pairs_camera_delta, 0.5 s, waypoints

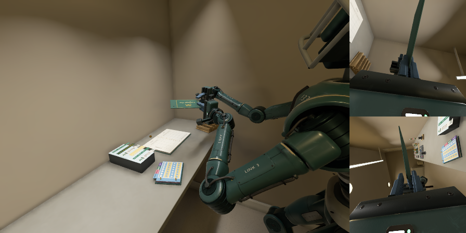R 133 -94 906, -63 33 -71, -1 90 43, 22. L 130 -60 835, -41 -40 82, 0 -90 -44, 2. Base. Camera 510, -5 -95 -31

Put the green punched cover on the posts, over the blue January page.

R: position x=+74 y=+0 z=+46 rotation rx=+18.4 ry=+8.7 rz=-1.0 grip=+18 | L: position x=-31 y=+56 z=-13 rotation rx=+0.6 ry=-17.3 rz=-10.7 grip=-2 | base forward=+0 left=+0 turn_left=+0.0
